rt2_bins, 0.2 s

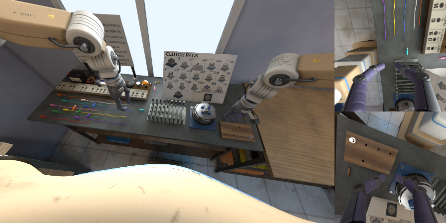R 406 -275 915, 1 1 -100, -30 95 1, 19, tips 0 -18 146, 0 18 147. L 372 249 992, 0 0 -100, 100 0 0, 23, tips 0 20 146, 0 -20 147. Base. Head 8 57. Camera 87 10 1426, 53 8 -84, 14 -99 0

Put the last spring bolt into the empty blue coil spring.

0 117 94 118 127 128 203 216 128 128 128 128 128 128 128 128 128 128 128 128 207 128 128 128 128 128 128 128 128 128 128 128
